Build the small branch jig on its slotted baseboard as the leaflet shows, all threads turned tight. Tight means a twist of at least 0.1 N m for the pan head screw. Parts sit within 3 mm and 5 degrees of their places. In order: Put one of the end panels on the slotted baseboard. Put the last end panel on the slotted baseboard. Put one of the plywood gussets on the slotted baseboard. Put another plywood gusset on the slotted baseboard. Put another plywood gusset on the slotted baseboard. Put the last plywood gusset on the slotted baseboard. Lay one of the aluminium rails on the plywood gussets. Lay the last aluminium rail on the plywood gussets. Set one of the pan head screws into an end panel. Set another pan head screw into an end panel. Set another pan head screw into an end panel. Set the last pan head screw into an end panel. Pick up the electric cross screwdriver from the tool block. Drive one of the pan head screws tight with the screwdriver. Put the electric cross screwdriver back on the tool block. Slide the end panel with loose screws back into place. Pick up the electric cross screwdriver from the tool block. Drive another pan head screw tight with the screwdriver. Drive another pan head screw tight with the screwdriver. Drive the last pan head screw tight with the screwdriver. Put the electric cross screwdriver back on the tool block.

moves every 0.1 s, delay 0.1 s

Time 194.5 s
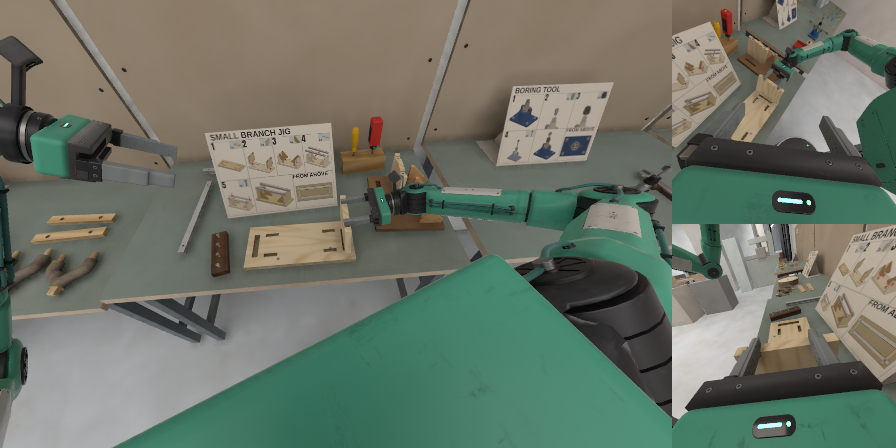C552 R507628363402516491491501600069e632581322 L437557328580553529545479413110e367598257

R499499498
hold
hold
hold
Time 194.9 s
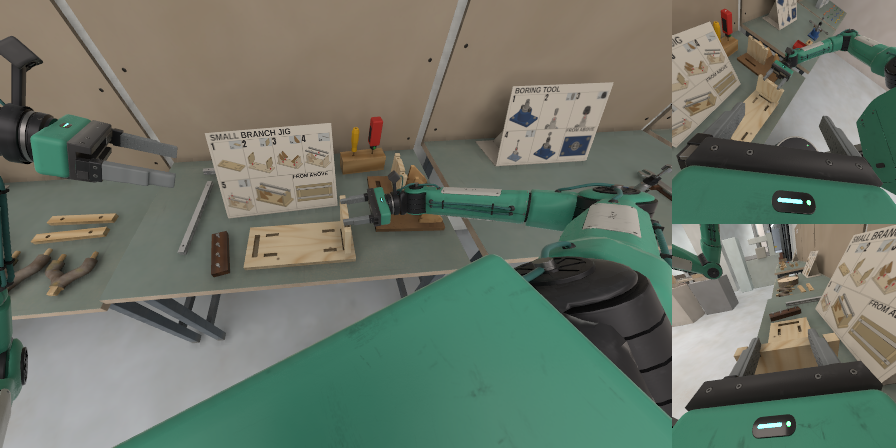C552 R507628363402516491491500600069e632581322 L437557328580553529545479413110e367598257

R502498499500500503500
R504498499500501505500
R503498499500501504500
hold
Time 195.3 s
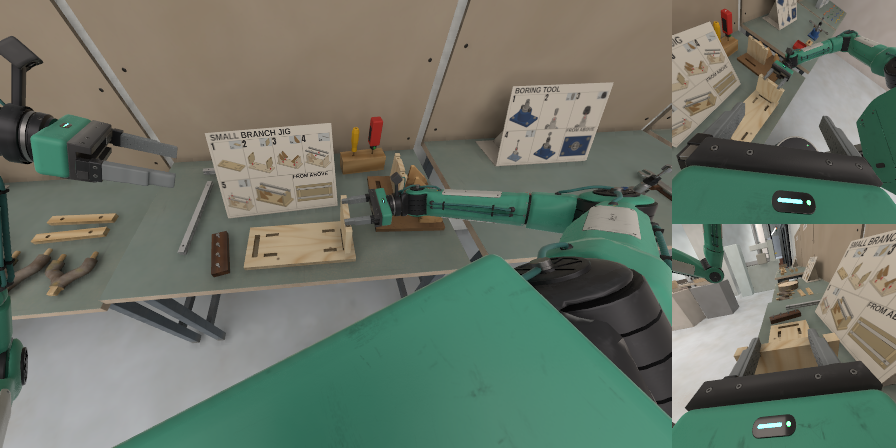C552 R508628363401512492492500600069e632582321 L437557328580553529545479413110e367598257

hold
hold
R498504499501500500500
R497508499
R498510499
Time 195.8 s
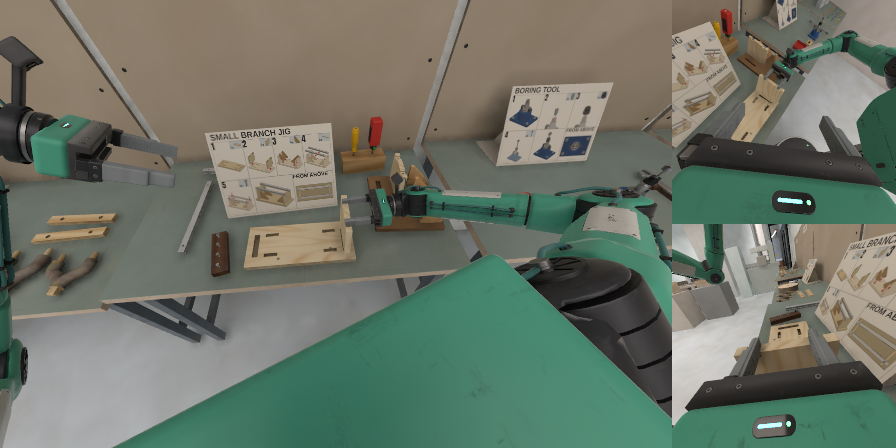C552 R508629363401511492492500600069e632583321 L437557328580553529545479413110e367598257

R499509500
R500511499
R500515498
hold
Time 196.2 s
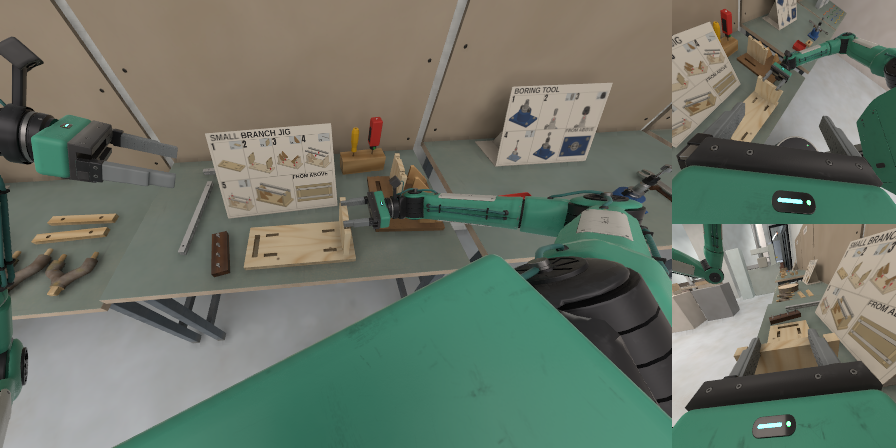C552 R507631364401510491491500600069e631586322 L437557328580553529545480413110e367598257

hold
R500502499
hold
R500502499501500499511
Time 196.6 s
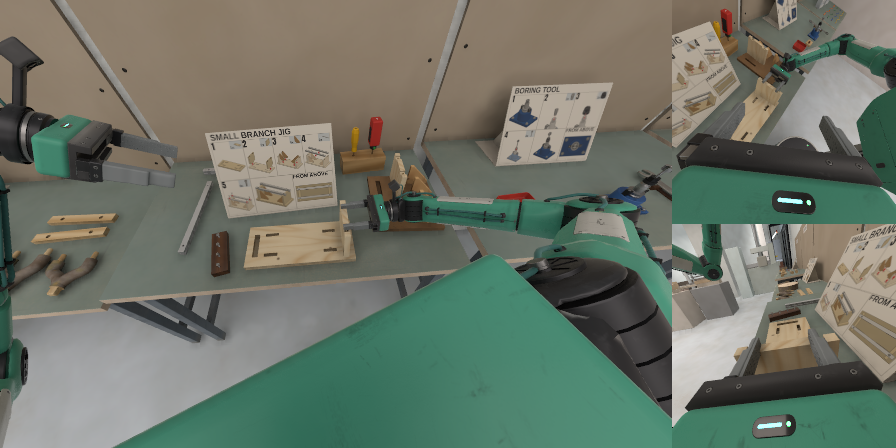C552 R507634364401511491491500600069e630587321 L437557328580553529545479413110e367598257

hold
hold
hold
hold
R501502499
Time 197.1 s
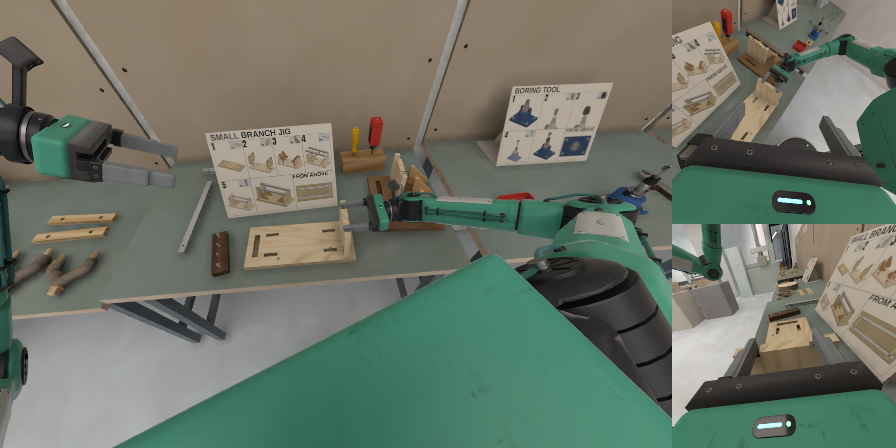C552 R507634364401511491491500600080e630588321 L437557328580553529545479413110e368598257

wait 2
R508487499
R515472502500502498493
R518466514498510495500
R517472527495520491491
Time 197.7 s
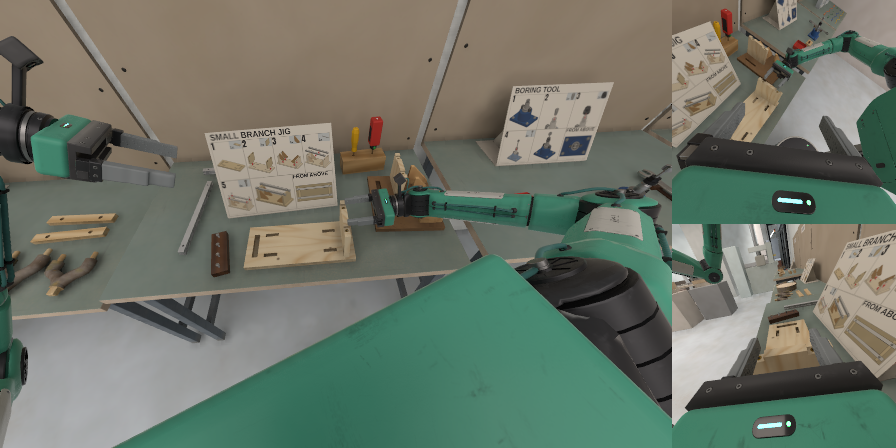C552 R511627365401512494494500600073e633583320 L437557328580553529545479413110e367598257

R521479536493527490500
R526486540493530490492
R532491540492531490500
R535494538492531490492
